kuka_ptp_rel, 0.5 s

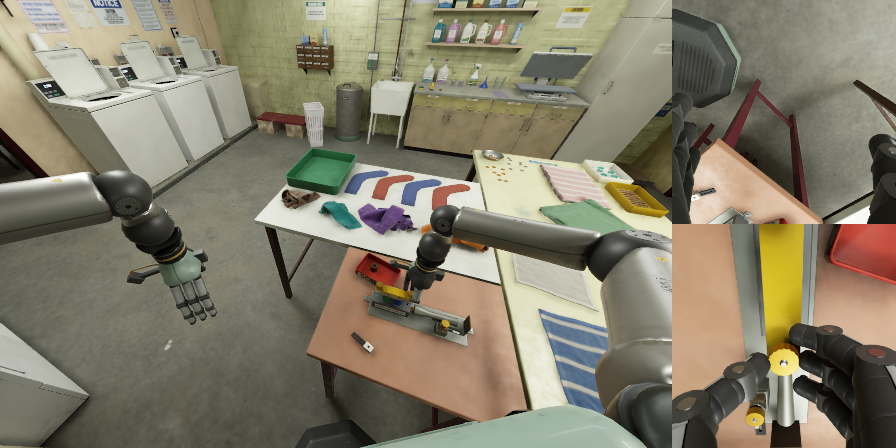R joints 71 57 -91 101 -75 -13 157, 473 -326 985, -1 1 -100, 91 -42 -1, 20, tips 0 -20 145, 23 13 146, 0 18 147, -23 13 146. L joints 112 50 -119 111 -73 8 -17, 497 283 1133, 1 0 -100, 97 26 1, 126, tips 0 76 145, 23 -74 147, 0 -74 147, -23 -74 147. Torso joints 925. Base. Camera 137 -14 1657, 72 -12 -69, -16 -99 0

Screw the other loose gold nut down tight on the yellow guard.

R: PTP_REL {A1 0.39, A2 0.29, A3 -0.65, A4 0.51, A5 0.54, A6 -0.18, A7 -11.32}
R: GRIP(24.0)
R: SET_thumb({thumb_x 0.0, thumb_y -5.4, thumb_z 1.3})
R: SET_index({index_x 0.0, index_y 2.2, index_z 0.1})
R: SET_middle({middle_x 0.0, middle_y 5.1, middle_z 1.2})
R: SET_ring({ring_x 0.0, ring_y 2.2, ring_z 0.1})
L: PTP_REL {A1 0.02, A2 0.03, A3 0.01, A4 0.07, A5 -0.01, A6 -0.02, A7 0.03}
